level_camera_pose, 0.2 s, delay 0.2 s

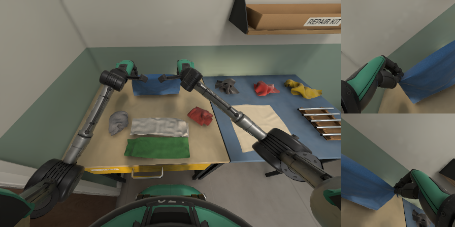R 47 349 525, -3 84 54, -3 -54 84, 0, tips 14 46 125, 22 53 126, 3 51 125, -13 47 122, -27 49 109. L -190 350 522, -1 84 54, 3 54 -84, 0, tips 14 -48 121, 24 -52 125, 4 -56 126, -13 -49 122, -28 -51 109. Base. Head 0 46. Camera 1302, 0 79 61, 100 0 0
R512587381497584554497446584000t500500500i500500500m500500500r500500500l500500500 L453588380499584554503554416000t500500500i500500500m500500500r500500500l500500500 B500500500 E500500

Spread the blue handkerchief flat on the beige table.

R511573395497583556497444583000t505534483i497479491m501492496 L452574395499583556503556417000t505480489i496514493m500509496r500499500
